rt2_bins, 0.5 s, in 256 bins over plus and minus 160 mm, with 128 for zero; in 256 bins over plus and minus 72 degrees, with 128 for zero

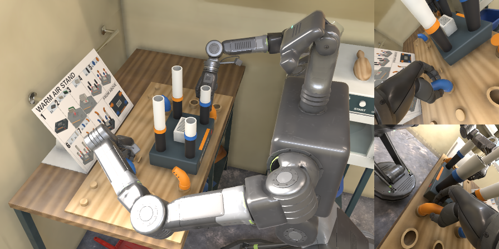R 360 -381 95, 0 0 -100, -1 100 0, 24, tips 15 28 124, 23 68 125, 5 66 125, -9 40 59, -21 40 54. L 549 3 84, 0 0 -100, 0 100 0, 25, tips 15 -26 124, 23 -66 125, 7 -66 125, -9 -40 60, -21 -40 54. Base. Camera 90 770 1009, 23 -72 -65, -95 -31 0

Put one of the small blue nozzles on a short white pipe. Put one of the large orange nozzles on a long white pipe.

0 129 127 145 127 128 126 231 128 128 128 128 128 128 128 128 128 128 129 126 128 129 126 128 128 146 128 128 129 228 128 128 128 128 128 128 128 128 128 127 127 126 127 128 126 128 128 128
